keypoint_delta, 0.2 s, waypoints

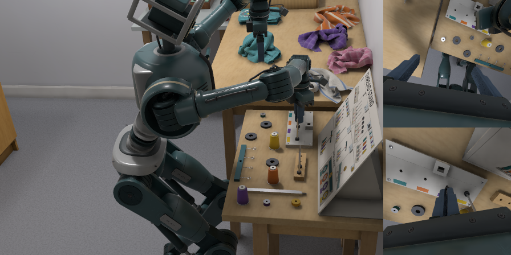R 290 957 1587, 0 100 -1, 38 -1 -92, 4. L 174 742 1710, 1 100 0, -8 0 -100, 110. Base. Camera 1021, -5 52 86, 100 9 0

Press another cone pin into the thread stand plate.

R500503500501500496498500504 B500500500
